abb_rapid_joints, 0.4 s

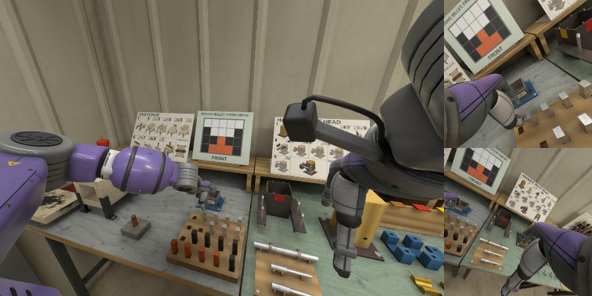R joints 151 29 -82 125 -92 97 -84, 408 -18 1103, 0 0 -100, 100 0 0, 96, tips 15 -12 123, 21 106 124, 4 106 125, -13 107 122. L joints -36 117 48 105 50 -51 79, 576 343 865, 5 4 -100, -95 -29 -6, 13, tips 15 -27 124, 15 -66 125, 6 -44 74, -10 -40 66. Torso joints 360. Base. Camera 187 45 1281, 82 46 -34, 49 -87 0
T_ROB_R: MoveAbsJ [151.0,29.2,-81.9,125.4,-92.5,97.4,-84.4], vmax, fine, tool0;
T_ROB_R: g_MoveTo 96.0;
T_ROB_R: Set_thumb [15.0,-12.1,123.1];
T_ROB_R: Set_index [21.1,105.7,124.2];
T_ROB_R: Set_middle [3.9,106.3,125.3];
T_ROB_R: Set_ring [-12.5,106.7,121.6];
T_ROB_L: MoveAbsJ [-36.5,117.3,48.3,105.2,50.4,-50.8,78.7], vmax, fine, tool0;
T_ROB_L: g_MoveTo 12.7;
T_ROB_L: Set_thumb [15.2,-27.3,124.1];
T_ROB_L: Set_index [15.4,-66.5,125.4];
T_ROB_L: Set_middle [5.9,-43.6,74.1];
T_ROB_L: Set_ring [-10.2,-39.9,65.6];
Set_torso [360.3];
Set_base [0.0,0.0,0.0];

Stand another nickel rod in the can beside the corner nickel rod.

T_ROB_R: MoveAbsJ [151.1,29.2,-81.9,125.5,-92.5,97.4,-84.3], vmax, fine, tool0;
T_ROB_L: MoveAbsJ [-39.7,117.4,47.5,105.5,47.0,-48.5,82.2], vmax, fine, tool0;
T_ROB_L: g_MoveTo 6.9;
T_ROB_L: Set_thumb [15.2,-31.3,124.1];
T_ROB_L: Set_index [15.4,-61.5,125.3];
T_ROB_L: Set_middle [5.8,-43.8,74.2];
T_ROB_L: Set_ring [-10.0,-39.8,65.7];
